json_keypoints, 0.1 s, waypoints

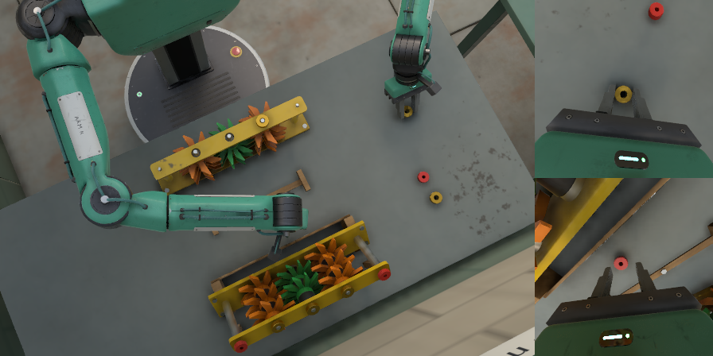R 637 37 49, 0 0 -100, -50 -86 -1, 44. L 510 475 28, 50 0 -86, -1 -100 -1, 31. Base. Camera 712 -60 1367, -14 8 -99, 43 90 1
{"right": {"points": [636.6, 36.9, 168.6, 653.1, 64.8, 48.8, 621.2, 9.9, 48.4]}, "left": {"points": [450.0, 475.3, 132.2, 510.0, 450.0, 28.3, 510.4, 500.9, 28.6]}, "base": [0.0, 0.0, 0.000]}

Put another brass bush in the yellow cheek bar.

{"right": {"points": [635.8, 35.8, 169.2, 653.1, 64.1, 49.6, 620.8, 9.4, 48.8]}, "left": {"points": [448.1, 466.6, 156.5, 508.3, 446.4, 52.6, 508.5, 487.6, 52.9]}, "base": [-0.1, 0.0, 0.000]}
